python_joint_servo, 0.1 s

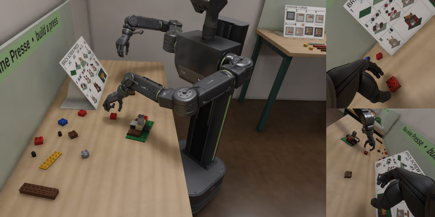R joints 93 143 -81 127 115 -69 -36, 200 -481 202, 0 0 -100, 95 32 0, 34, tips 13 16 105, 20 62 105, 6 63 105, -8 34 55, -18 32 50. L joints 75 -3 -92 85 47 -62 53, 465 -200 60, 0 0 -100, -73 69 0, 41, tips 13 -12 104, 20 -66 105, 6 -66 105, -8 -34 55, -18 -33 50. Torso joints 615. Base. Camera 984 639 737, -60 -57 -56, -73 68 8
right.servo_j([1.626, 2.493, -1.420, 2.224, 2.014, -1.209, -0.628])
right.gripper.move(0.034)
right.move_thumb(0.013, 0.016, 0.105)
right.move_index(0.020, 0.062, 0.105)
right.move_middle(0.006, 0.063, 0.105)
right.move_ring(-0.008, 0.034, 0.055)
right.move_little(-0.018, 0.032, 0.050)
left.servo_j([1.317, -0.046, -1.607, 1.484, 0.816, -1.089, 0.920])
left.gripper.move(0.041)
left.move_thumb(0.013, -0.012, 0.104)
left.move_index(0.020, -0.066, 0.105)
left.move_middle(0.006, -0.066, 0.105)
left.move_ring(-0.008, -0.034, 0.055)
left.move_little(-0.018, -0.033, 0.050)
torso.move(0.615)
base.move(0.000, 0.000, 0.000)

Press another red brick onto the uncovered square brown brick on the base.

right.gripper.move(0.035)
right.move_thumb(0.012, 0.016, 0.105)
right.move_index(0.020, 0.063, 0.105)
right.move_little(-0.018, 0.033, 0.049)
left.servo_j([1.267, -0.084, -1.634, 1.416, 0.777, -1.054, 0.926])
left.gripper.move(0.043)
left.move_thumb(0.013, -0.011, 0.104)
left.move_index(0.020, -0.067, 0.105)
left.move_middle(0.005, -0.067, 0.105)
left.move_little(-0.017, -0.033, 0.050)
